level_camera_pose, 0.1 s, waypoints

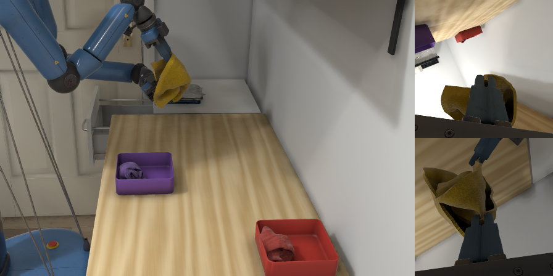R -110 497 1660, 49 85 16, 16 -27 95, 4. L -107 657 1704, 58 11 -81, 73 -51 46, 3. Base. Camera 1590, 1 43 90, 100 -3 0
R472624665549585516516473595004 L473664676558511419573449546003 B500500500

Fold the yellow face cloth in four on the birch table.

R472624665549585516516473595000 L473664676558511419573449546000 B500499500
